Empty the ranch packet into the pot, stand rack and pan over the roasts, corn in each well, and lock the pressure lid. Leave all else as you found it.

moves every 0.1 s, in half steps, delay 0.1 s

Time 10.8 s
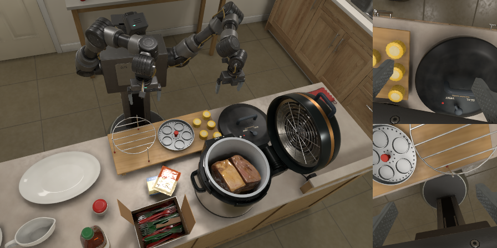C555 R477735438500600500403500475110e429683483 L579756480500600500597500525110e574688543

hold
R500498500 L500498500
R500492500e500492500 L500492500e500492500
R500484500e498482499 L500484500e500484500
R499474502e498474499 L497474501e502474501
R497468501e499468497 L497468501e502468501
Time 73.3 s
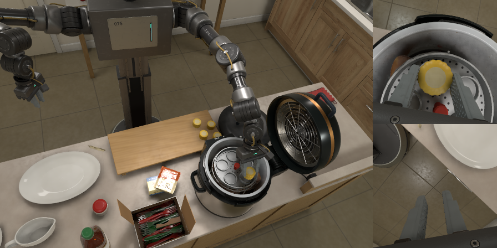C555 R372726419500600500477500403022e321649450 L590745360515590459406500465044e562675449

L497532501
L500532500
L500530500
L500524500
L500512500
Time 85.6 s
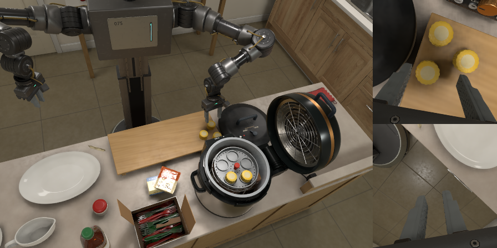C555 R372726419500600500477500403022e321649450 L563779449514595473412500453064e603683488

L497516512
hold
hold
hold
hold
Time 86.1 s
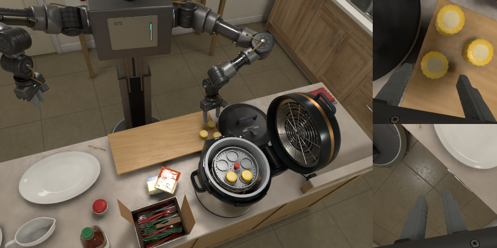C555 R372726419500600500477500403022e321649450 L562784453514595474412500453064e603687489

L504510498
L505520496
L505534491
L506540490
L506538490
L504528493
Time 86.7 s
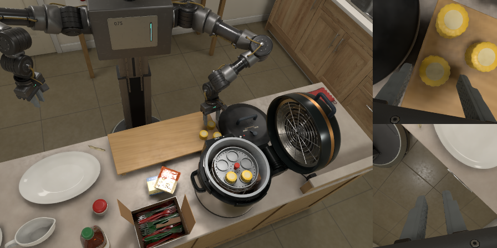C555 R372726419500600500477500403022e321649450 L563790451514596474412500453064e603692489

L502514497500500500500
hold
hold
L499500502500500500477
hold
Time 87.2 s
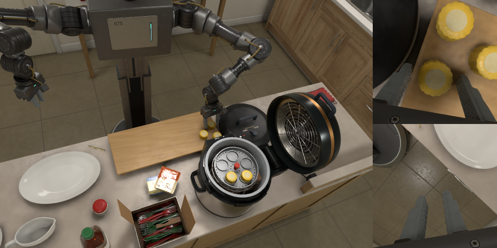C555 R372726419500600500477500403022e321649450 L564794450514596474412500453064e603694489

hold
hold
hold
hold
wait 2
L500486500
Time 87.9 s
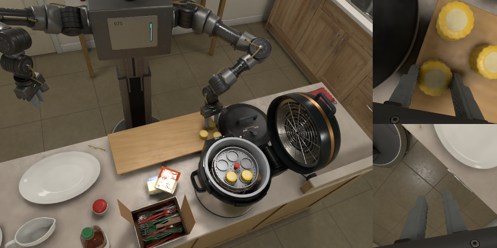C555 R372726419500600500477500403022e321649450 L564794450514596474412500453044e603694489

L501470498e498474496
L501446494
L503426488
L509404477500502500500
L515388464500504500500
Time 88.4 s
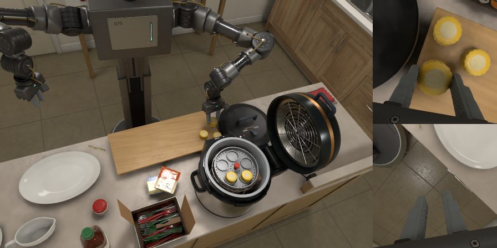C555 R372726419500600500477500403022e321649450 L564781448514595474412500453044e603687489

L518380455500504500500e498416511
L521384450501504498500
L525388436501506498500
L528398426502506501500e483434497
L533410410500506500500e474434484
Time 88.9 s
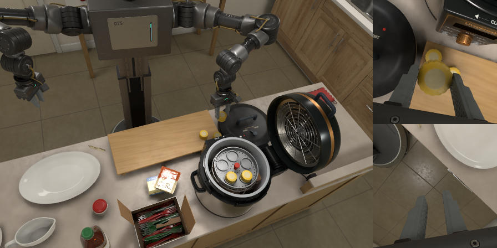C555 R372726419500600500477500403022e321649450 L570752435513596474410500457044e603668492

L540426398498506499500e470448472
L543448390498506499500
L545462383
L547482379498504499500
L548496377498506499500
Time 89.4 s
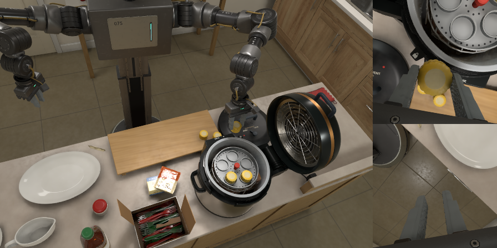C555 R372726419500600500477500403022e321649450 L580736407511596473408500461044e595657483

L548504382
L545508391499504497500
L535520411
L526536434498502499500
L517544461
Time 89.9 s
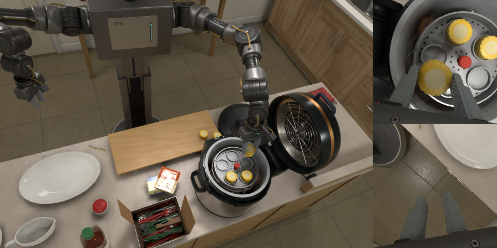C555 R372726418500600500477500403022e321649450 L591738380510596473406500465044e578662462

L509540485
L505528499
hold
hold
hold
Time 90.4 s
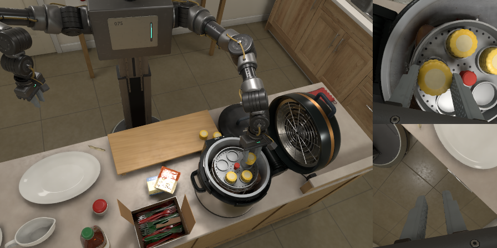C555 R372726419500600500477500403022e321649450 L593745377510596472406500465044e572669456

hold
hold
L499512502
L499524502
L500532500
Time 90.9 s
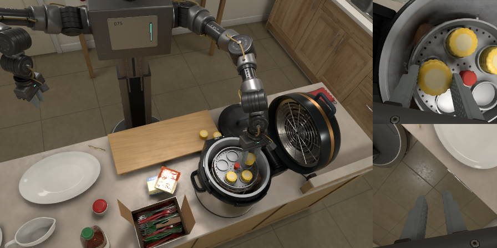C555 R372726419500600500477500403022e321649450 L593746377510596472406500465044e573669456

L500532500
L500530500
L500524500
L500512500
L499504502500500500510
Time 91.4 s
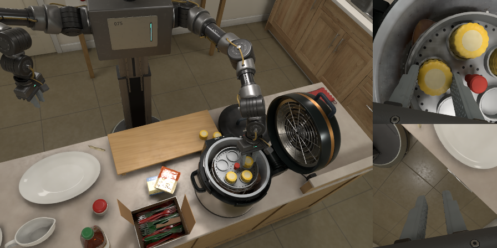C555 R372726419500600500477500403022e321649450 L593754376510596472406500465044e573674455

L501500503500500500508
hold
hold
hold
L500500500
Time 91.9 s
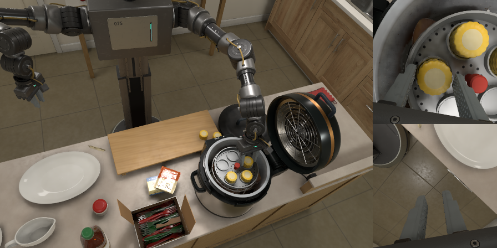C555 R372726419500600500477500403022e321649450 L593754377510596472406500465052e573674456

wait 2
L500488500
L500470500
L498444503
L489430514500500500503
L472440542498500499500
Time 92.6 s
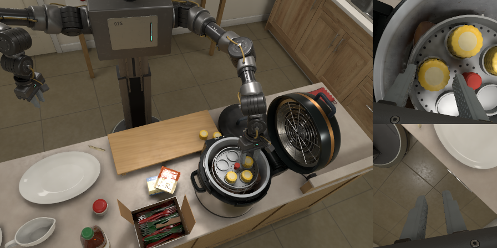C555 R372726419500600500477500403022e321649450 L593748377510596472406500465052e573671456

L452458572497502498506
L440480595497502498500
L434498605496502500504
L431520606496500500500
L431536603494500499500
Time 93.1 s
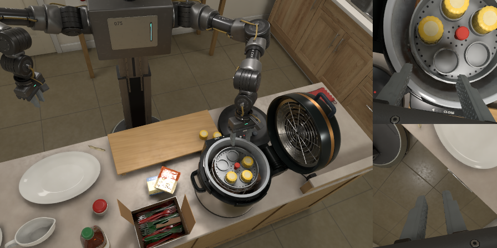C555 R372726419500600500477500403022e321649450 L580739395512594469406501466062e589662473

L431554599494502499500
L434566593496502500500
L442582589496502500500e511540504
L451592578496502500500e502542492
L456602569496502500500e497558482
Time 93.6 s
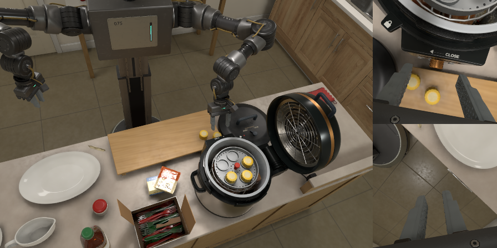C555 R372726419500600500477500403022e321649450 L563753420513592463406501467062e598669482

L457608563
L462602554496500500500
L470588545
L478564533497502498500
L487540522498502499500
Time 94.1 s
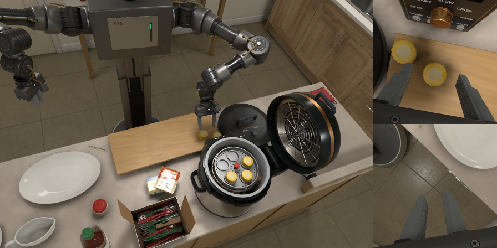C555 R372726419500600500477500403022e321649450 L553778435514590460405500467062e596686477

L493518512
hold
hold
hold
L501510494
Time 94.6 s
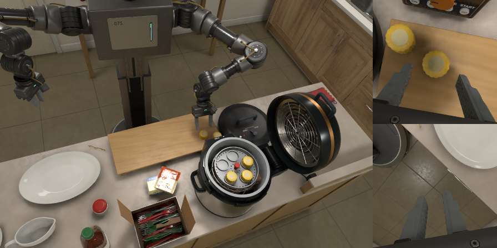C555 R372726419500600500477500403022e321649450 L551784438514590459405500468062e595691477

L502522489
L505534484
L504540481
L505536484
L504526489e499514502
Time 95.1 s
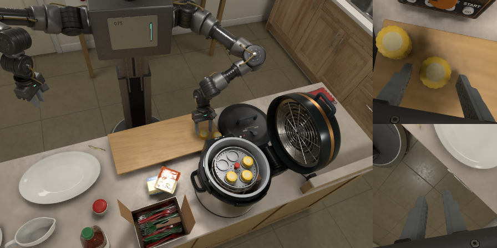C555 R372726419500600500477500403022e321649450 L552791435514590459405500468062e595696477

L501512494
L501504498
hold
hold
hold
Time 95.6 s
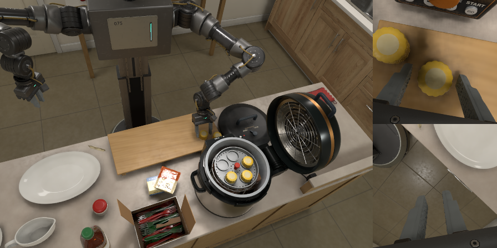C555 R372726419500600500477500403022e321649450 L553794434514590459405500468062e595698477

L500500500500500500479
hold
hold
hold
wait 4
L499486502
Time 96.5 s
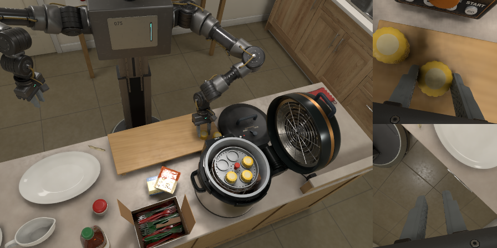C555 R372726419500600500477500403022e321649450 L553794434514590459405500468045e595698477

L500468500
L501446494
L503426488
L503404476e497424489
L507386462500498500500e494408491
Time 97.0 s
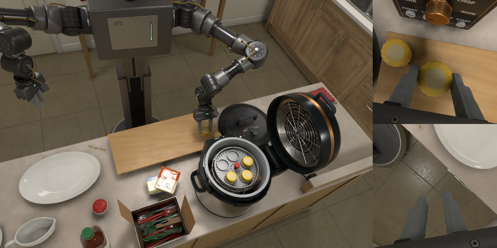C555 R372726419500600500477500403022e321649450 L553781432514590459405500468045e596690477

L510378457
L510374452
L513378444
L513388436500498500500
L517400417e476440490
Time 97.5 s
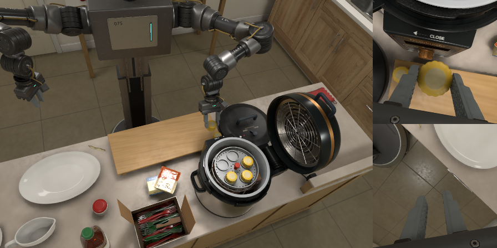C555 R372726419500600500477500403022e321649450 L556750419514590459405500467045e594668477

L521416400e469454479
L523444385e459472463
L526468376498498499500
L528494372
L527516378498498499500
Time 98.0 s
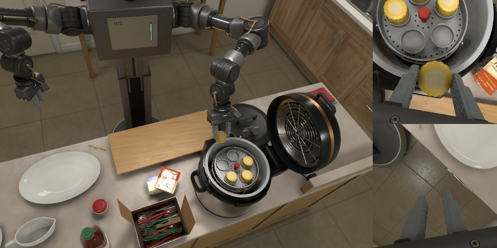C555 R372726419500600500477500403022e321649450 L561733391514590460406500466045e585658470

L522538406
L514550438
L509548470
L504538489
L503522499
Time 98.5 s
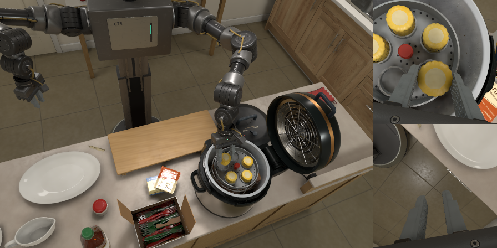C555 R372726418500600500477500403022e321649450 L565743373515590460406500465045e574666458

hold
hold
hold
L499512502
L501524503
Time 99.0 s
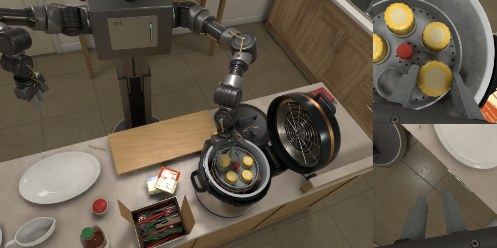C555 R372726419500600500477500403022e321649450 L566745373515590459406500465045e574668457

L502532504
L502532501
L502530501
L499524502
L499512502
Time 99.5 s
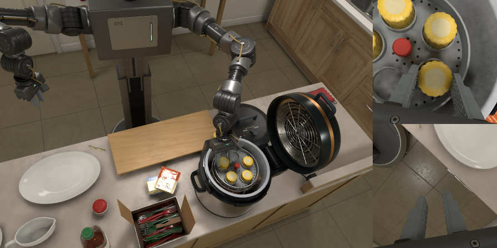C555 R372726419500600500477500403022e321649450 L566753373515590459406500465045e575672457

L500504500500500500510
L500500500500500500507
hold
hold
hold
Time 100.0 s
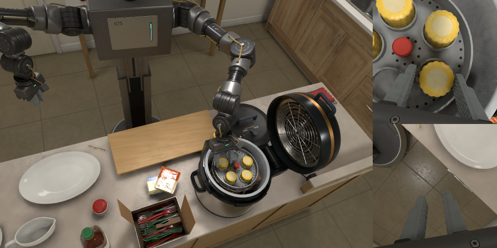C555 R372726419500600500477500403022e321649450 L566754373515590459406500465052e575674457

hold
hold
hold
L502486501
L502470501
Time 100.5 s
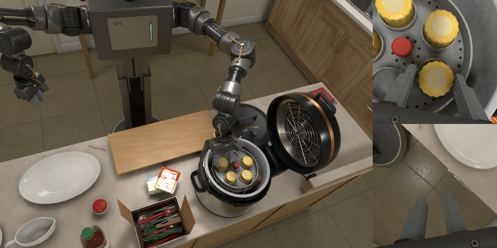C555 R372726419500600500477500403022e321649450 L566754373515590459406500465052e575674457

L500444504
L499424513500500500504
L500416542500498500500e524440533
L504424575500498500507e542440551
L507442605502496501500
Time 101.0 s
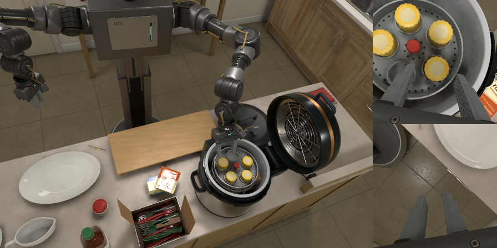C555 R372726418500600500477500403022e321649450 L566737379516590459406500465060e577664461

L508466622502494501503
L508502626500494500500
L506538621500494500500e554502565
L505574604e539512547
L501598587502496501500e532534531
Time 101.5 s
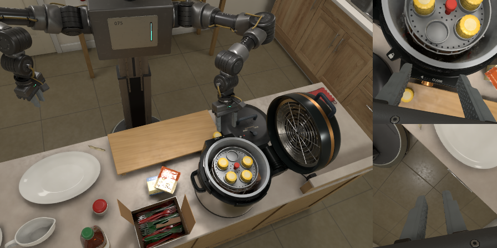C555 R372726419500600500477500403022e321649450 L567736409518590459408500460063e593658479

L501612571502494501500e527564514
L503618565502494501500e526580511
L505620561502496501500e522578511
L504620563500496500500e518582509
L502606555500496500500e513574513
